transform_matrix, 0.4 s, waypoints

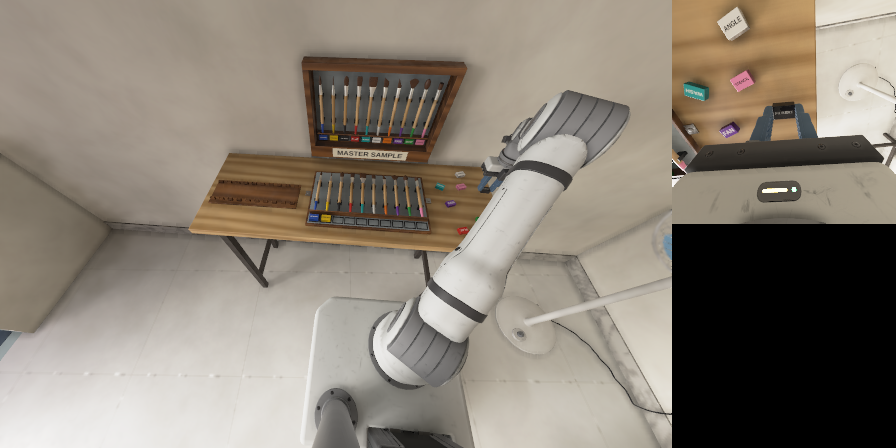R 606 -354 44, 1 0 -100, -7 -100 0, 31. Base. Camera -5 155 655, 55 4 -83, 8 -100 0
matrix: 0.998 -0.069 0.006 0.606 -0.069 -0.998 0.002 -0.354 0.006 -0.002 -1.000 0.044; gripper: 0.031
base: 0.000 0.000 0.000

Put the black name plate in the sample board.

matrix: 0.999 -0.053 0.000 0.561 -0.053 -0.999 0.002 -0.200 0.000 -0.002 -1.000 0.069; gripper: 0.001
